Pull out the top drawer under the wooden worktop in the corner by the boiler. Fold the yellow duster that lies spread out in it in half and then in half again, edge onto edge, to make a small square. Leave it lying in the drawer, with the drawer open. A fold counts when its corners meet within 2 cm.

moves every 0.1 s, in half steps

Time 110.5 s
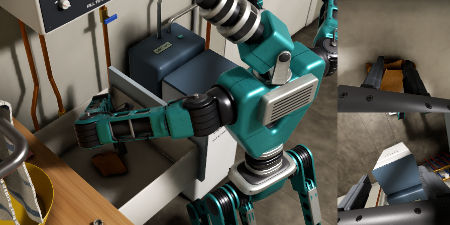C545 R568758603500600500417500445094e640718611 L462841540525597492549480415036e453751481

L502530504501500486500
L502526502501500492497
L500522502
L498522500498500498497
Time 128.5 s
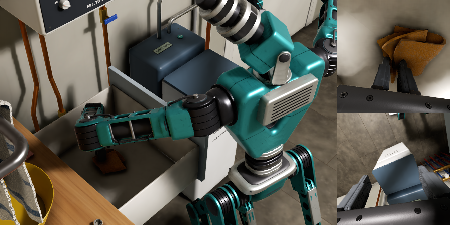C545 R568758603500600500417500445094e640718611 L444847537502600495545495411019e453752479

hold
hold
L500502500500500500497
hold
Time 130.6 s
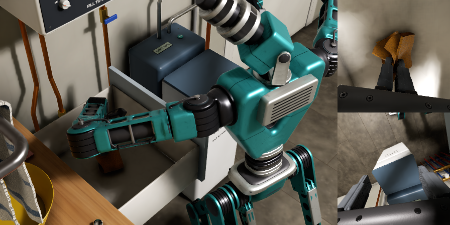C545 R568758603500600500417500445094e640718611 L448831530500600500546500411011e451742465

L500498498
hold
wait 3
L502506498
L504510494
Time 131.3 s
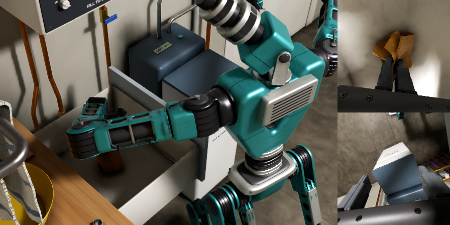C545 R568758603500600500417500445094e640718611 L448831530500600500546500411011e451742464

L504510494
L502508494500500500503
L502506496
L500502498500500500511
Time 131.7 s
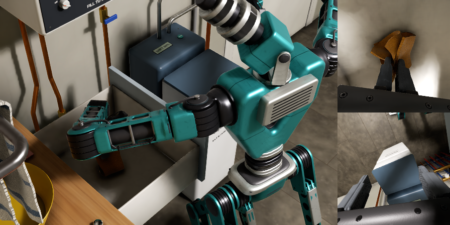C545 R568758603500600500417500445094e640718611 L449833528500600500546500411014e452743464

L500500500
hold
L504508500
L510514501
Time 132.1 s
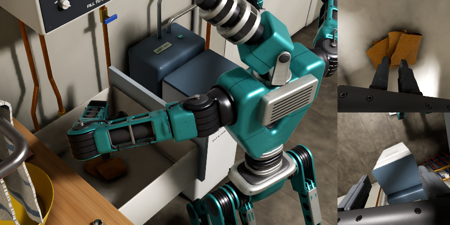C545 R568758603500600500417500445094e640718611 L450834528500600500546500411022e452743464

L512518501
L512520501
L510520501
L510516501
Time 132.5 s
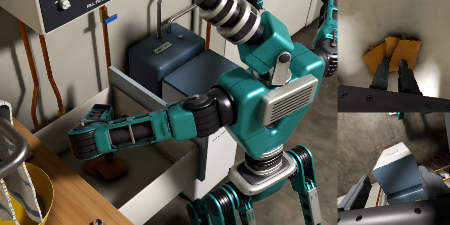C545 R568758603500600500417500445094e640718611 L452838528500600500546500411022e452745466

L506508500
L502502500
hold
hold
L494492504500500500507
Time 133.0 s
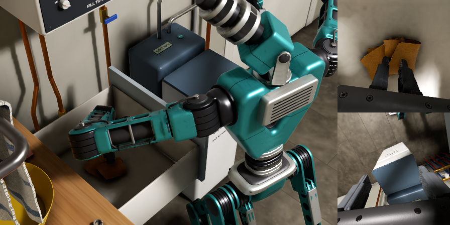C545 R568758603500600500417500445094e640718611 L453839528500600500546500411022e452745466

L489484507500500500524
L489474507
L490466505500498500540
L492456503500500500540
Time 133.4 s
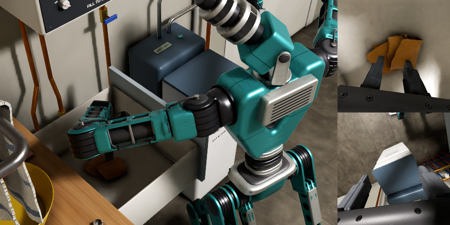C545 R568758603500600500417500445094e640718611 L451834530500600500546500411044e452743465

L494450502500500500540
L496458502500500500535
L498472502
L498486500
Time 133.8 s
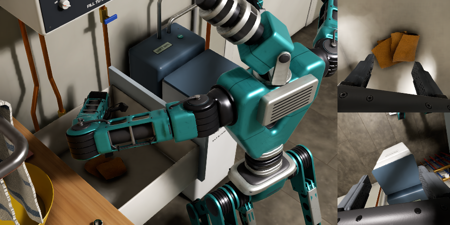C545 R568758603500600500417500445094e640718611 L450825530500600500546500411080e451740463

hold
hold
hold
hold
L500502502496500498497
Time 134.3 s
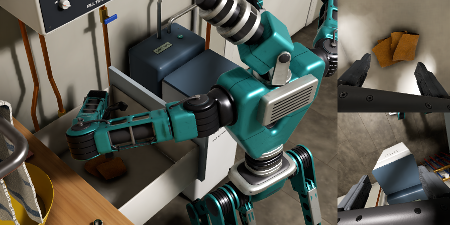C545 R568758603500600500417500445094e640718611 L450824530500600500546500411088e452740462

L502504504490502495500
L502508506482504493500
L501510508475504490482
L501510510471506488500
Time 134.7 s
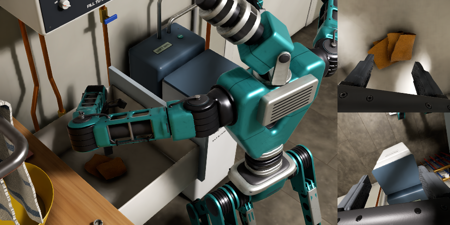C545 R568758603500600500417500445094e640718611 L450826532506599484543483411071e451742471

L503510510471506486482e501510572
L503510508471506486500
L503508510471506488491
L503510510471506488500
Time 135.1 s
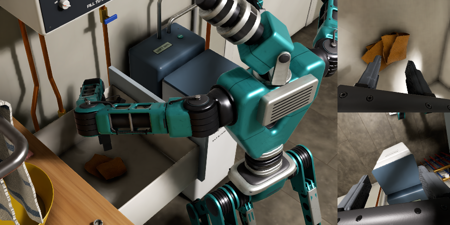C545 R568758603500600500417500445094e640718611 L450828534514592464537462415049e452746487

L501508508473504488497
L502504506481504491500
L502502504488502495500
L502502502494500498500
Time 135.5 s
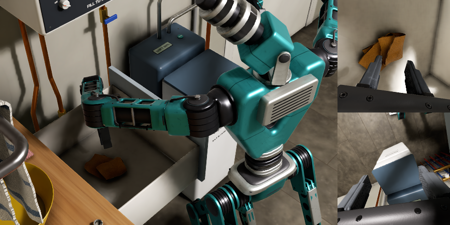C545 R568758603500600500417500445094e640718611 L451829535520584449531446422046e456750499

hold
hold
hold
L498506496506500502500
L499514492512500505500
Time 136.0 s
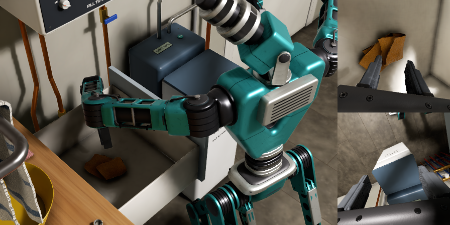C545 R568758603500600500417500445094e640718611 L451829535520584450531446422046e455750498

L499524486519498509500
L499530482525498512497
L501534480529498512500
L501534482531498512500
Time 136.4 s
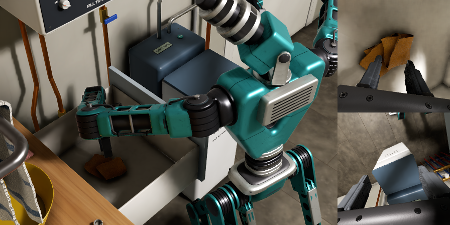C545 R568758603500600500417500445094e640718611 L451836531512594467536465414046e452749485

L501532486526498508500
L501530490516498505500
L500530496510500505500e501502492
L500530500506500502500
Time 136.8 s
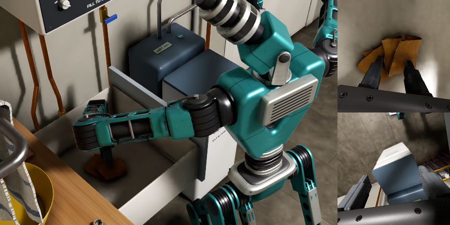C545 R568758603500600500417500445094e640718611 L451843529508598481538479410043e452749478

L500526500504500502500
L500524500504500502500
L500514500
hold
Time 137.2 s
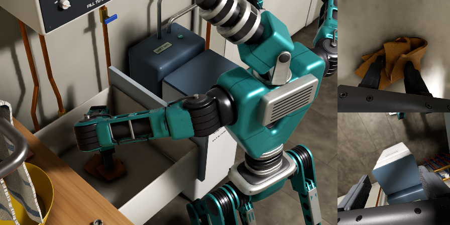C545 R568758603500600500417500445094e640718611 L451848529506598483538482409043e453751478

hold
L500502500500500500497
L500502500500500500496
L500502500500500500508
L502500500500500500497
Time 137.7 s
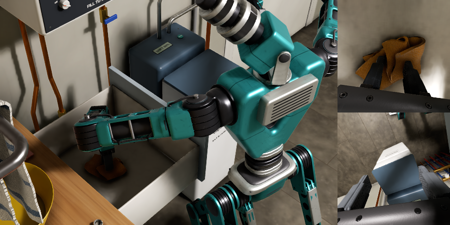C545 R568758603500600500417500445094e640718611 L451848529506598483538482409039e453751478

hold
hold
L500502500500500500497
hold
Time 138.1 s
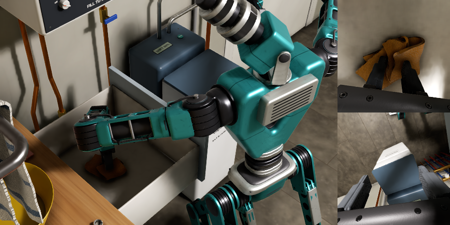C545 R568758603500600500417500445094e640718611 L451848529506598483538482409033e453751478

L500502500500500500497
hold
L500500500500500500497
hold
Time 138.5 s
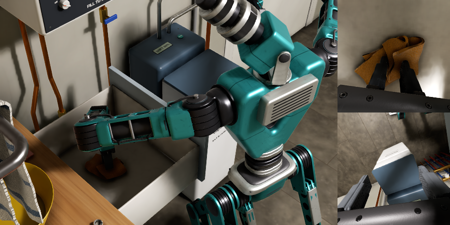C545 R568758603500600500417500445094e640718611 L451848529506598483538482409028e453751478

L500502500500500500497
hold
hold
L500500500502500500497
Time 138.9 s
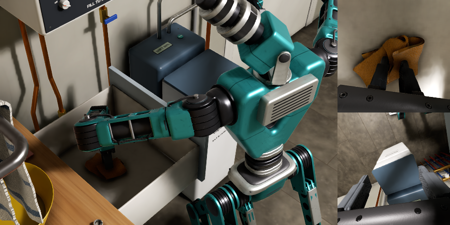C545 R568758603500600500417500445094e640718611 L451848529507598483538482409025e453751478

hold
L498502500500500500497
hold
L500502502500500500497
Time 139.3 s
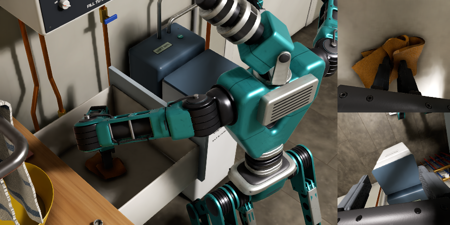C545 R568758603500600500417500445094e640718611 L451848529507598483538482409019e453751478

hold
hold
L500502500500500500497
hold
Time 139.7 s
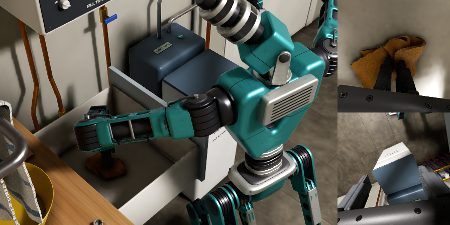C545 R568758603500600500417500445094e640718611 L451848529507598483538482409015e453751478

L500502500500500500497
hold
hold
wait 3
L500492498504498502500
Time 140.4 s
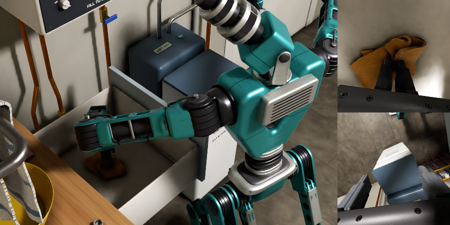C545 R568758603500600500417500445094e640718611 L451848529507598483538482410013e453751478

L502480494510496505500
L503466490514494507497
L503454486516494507500
L507450484516494507496
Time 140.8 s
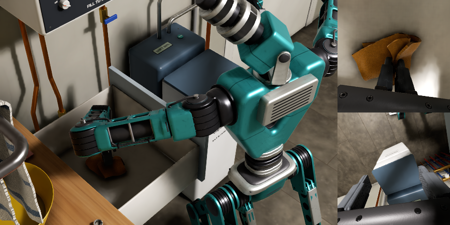C545 R568758603500600500417500445094e640718611 L452840527503600493543492410009e452746468

L509450481514494505500
L512448475508496503500
L514444471504496502500
L518444467
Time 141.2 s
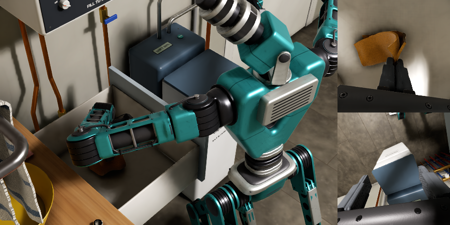C545 R568758603500600500417500445094e640718611 L454828521500600500546500411007e453740456

L518444465
L518444465
L520444465
L520444465
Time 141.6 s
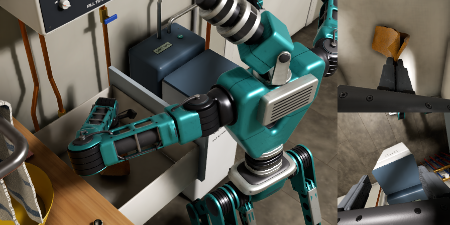C545 R568758603500600500417500445094e640718611 L459815514499600500546500411007e457734445

L518448467
L514460477
L509474485
L505488492
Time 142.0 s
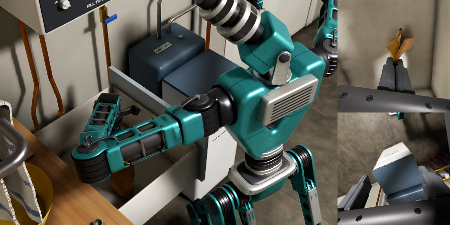C545 R568758603500600500417500445094e640718611 L462806508499600500546500411007e460731437

hold
hold
hold
hold
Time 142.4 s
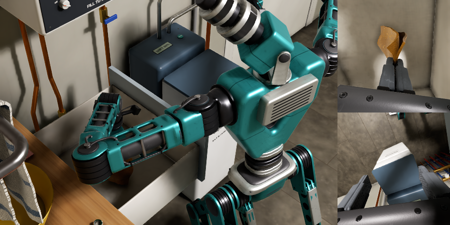C545 R568758603500600500417500445094e640718611 L462806508500600500546500411007e460731437

hold
hold
hold
hold
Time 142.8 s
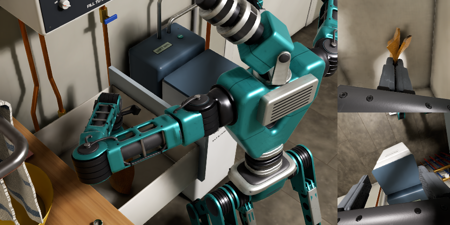C545 R568758603500600500417500445094e640718611 L462806508500600500546500411007e460731437

hold
hold
hold
hold
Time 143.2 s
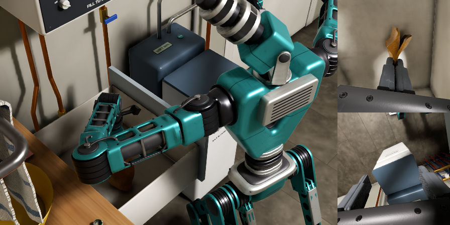C545 R568758603500600500417500445094e640718611 L462806508500600500546500411007e460731437

hold
hold
hold
hold
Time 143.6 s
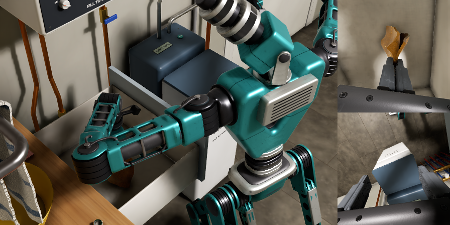C545 R568758603500600500417500445094e640718611 L462806508500600500546500411007e460731437

hold
hold
hold
hold
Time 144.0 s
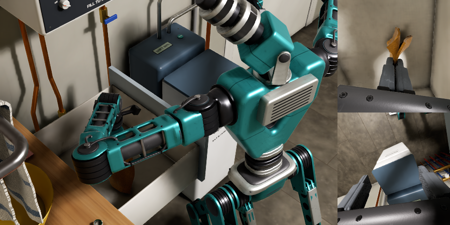C545 R568758603500600500417500445094e640718611 L462806508500600500546500411007e460731437

hold
hold
hold
L507498490500496500500
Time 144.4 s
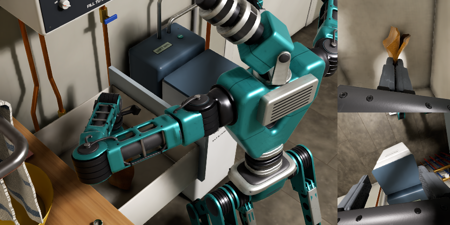C545 R568758603500600500417500445094e640718611 L462806508500600500546500411007e460731437

L515498481500490500500
L524500474500484500500
L528500468500480500500
L526500470500482500500
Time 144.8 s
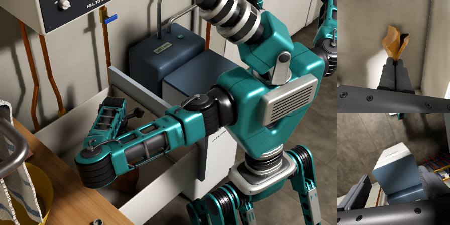C545 R568758603500600500417500445094e640718611 L467806502500600500556500417007e464729432

L517500481500488500500
L496506504496494496500
L474516526491498491500
L457528547487500489500
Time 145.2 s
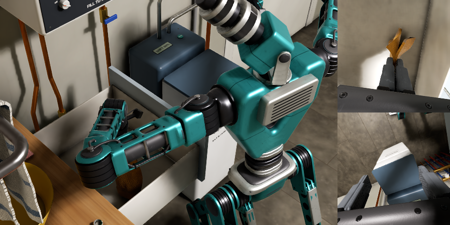C545 R568758603500600500417500445094e640718611 L466807503503600497561496421007e462730434

L446536558483500489500
L446546562483500489500e455530603
L448554559487500489500
L450558555491500491500
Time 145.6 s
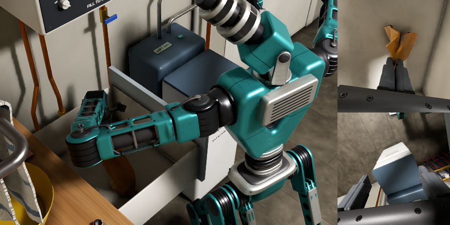C545 R568758603500600500417500445094e640718611 L454817516512598484559481422007e453737456

L457562547490500493500
L459562543492500495500
L463562540494500496500
L468558534496500498500
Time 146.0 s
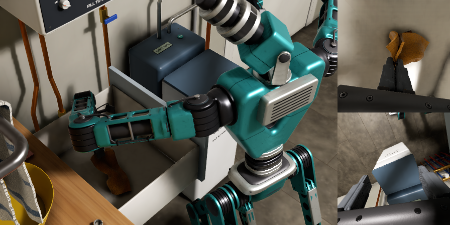C545 R568758603500600500417500445094e640718611 L446830525516596479558473423007e451745474

L472552530498500500500
L476548524
L481544521500500500500
L485538517
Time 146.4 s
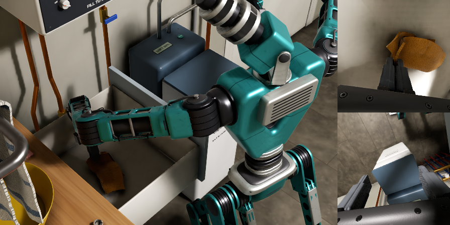C545 R568758603500600500417500445094e640718611 L440842532518596477558471424007e453752485

L487530515
L491516507
L498506502
hold
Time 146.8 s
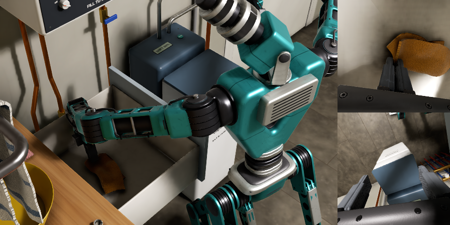C545 R568758603500600500417500445094e640718611 L438846534518596477558471424007e455755489

hold
L498500500502500502503
L496500504506500506524
L493500508511500509500
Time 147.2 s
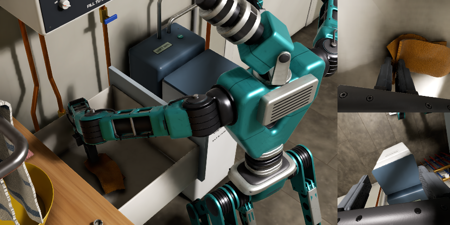C545 R568758603500600500417500445094e640718611 L438847534515597480559475423018e455755488

L491500507515500511527e492484473
L492500505513500511500
L494500506510500507500
hold
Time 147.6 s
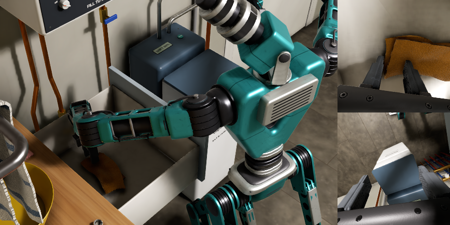C545 R568758603500600500417500445094e640718611 L436847536508599489560486421040e453753484

L498500500502500502500
L496500504504500502500
L491500507508500505500
L485496513513500511500
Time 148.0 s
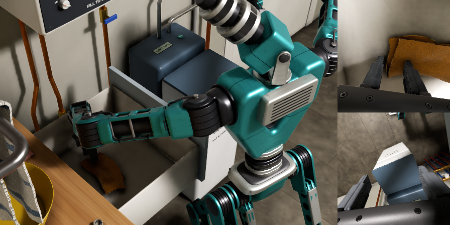C545 R568758603500600500417500445094e640718611 L435847536506599492560490421040e453752483

L483488517517500513506
L491468509511500509500
L502450498504500502513
L513444491
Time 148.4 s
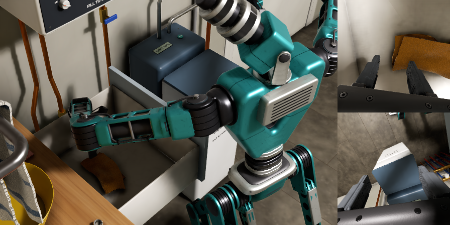C545 R568758603500600500417500445094e640718611 L434838538500600500561500420054e452749477

L521444485500500500512
L534446476
L546448469500500500515
L552450466
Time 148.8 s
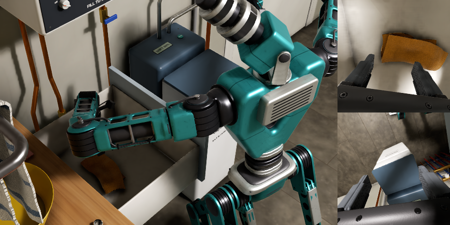C545 R568758603500600500417500445094e640718611 L442826532499600501560501420078e451742467

L550452465498500500514
L548456467
L546458471500500498505
L534468478
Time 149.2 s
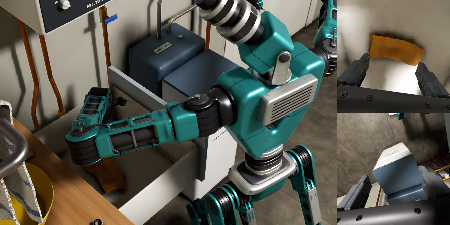C545 R568758603500600500417500445094e640718611 L452817526499600500560501420092e453738456

L521482487
L510492495
L502498498
hold
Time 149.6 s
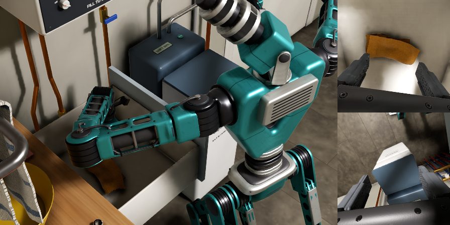C545 R568758603500600500417500445094e640718611 L454814524500600500560501420092e453737454

hold
L500502500500504500500
L500504500500510500497
L502510498500520500500
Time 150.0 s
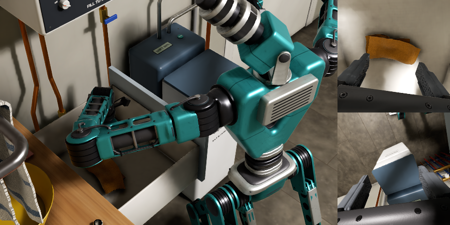C545 R568758603500600500417500445094e640718611 L454815524500600500556500417092e453737454

L502512498500528500500e497494508
L502512498500532500500e497494508
L500512500500534500494e500504504
L502514498500534500500
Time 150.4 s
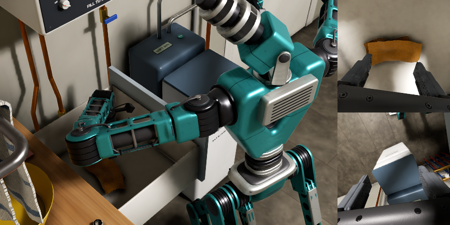C545 R568758603500600500417500445094e640718611 L455818524500600500533500406083e453737455

L502514498500534500497
L502514498500534500500
L502514498500534500497
L502514498500534500500
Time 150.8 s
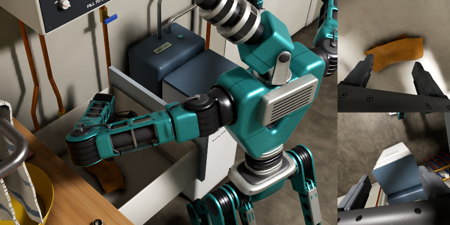C545 R568758603500600500417500445094e640718611 L455821523500600500507500400077e453738455

L502514498500534500500
L502514498500534500500
L502514498500534500495
L502514498500534500500
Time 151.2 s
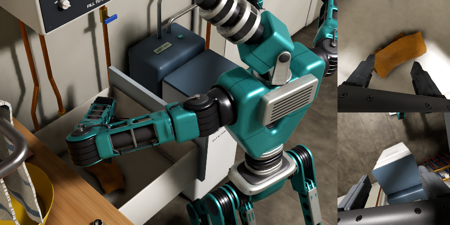C545 R568758603500600500417500445094e640718611 L456824523500600500480500402072e453739456

L502514498500534500497
L502514496498534500500
L502514496498534500497
L502514498500534500500
